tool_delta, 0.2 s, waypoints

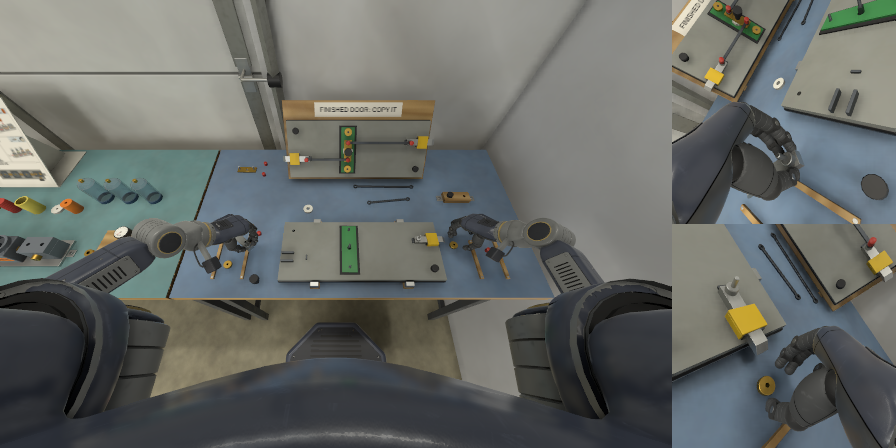R 390 648 312, 0 100 0, -50 0 87, 37, tips 15 21 124, 24 73 126, 7 73 125, -10 40 66, -22 39 59. L -256 603 278, 1 100 1, -64 2 -77, 15, tips 15 -30 124, 24 -59 125, 6 -60 125, -10 -42 56, -22 -42 51. Base. Head 0 60. Camera 692, 0 87 50, 100 0 0

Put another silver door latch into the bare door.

R500500500500500500501t500500500i500500500m500500500r500500500l500500500 L529480500501499482486t502482494i499507497m500509496r500500500l501501501 B500500500 E500499
